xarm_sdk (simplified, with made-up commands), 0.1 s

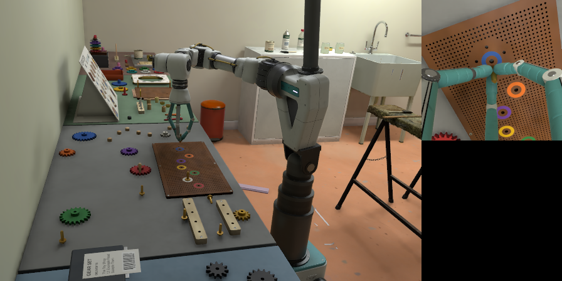R 428 -233 59, -2 2 -100, -56 82 3, 3, tips 0 -6 199, 8 5 199, -8 5 199. Base. Camera 854 1130 625, -35 -86 -37, -93 36 6
arm.set_servo_cartesian([428.0, -233.1, 59.2, 178.2, -0.2, -145.6])
arm.set_gripper_position(16)
arm.move_thumb(0.0, -5.6, 198.6)
arm.move_index(8.0, 4.7, 198.8)
arm.move_middle(-8.2, 4.5, 199.0)
base.move(0.0, 0.0, 0.0)

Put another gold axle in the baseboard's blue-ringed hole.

arm.set_servo_cartesian([428.0, -233.1, 57.0, 177.9, 0.2, -145.6])
arm.set_gripper_position(0)
arm.move_thumb(0.0, 0.6, 196.2)
arm.move_index(1.8, 0.9, 196.5)
arm.move_middle(-1.0, -0.1, 196.1)
base.move(0.1, 0.0, 0.0)
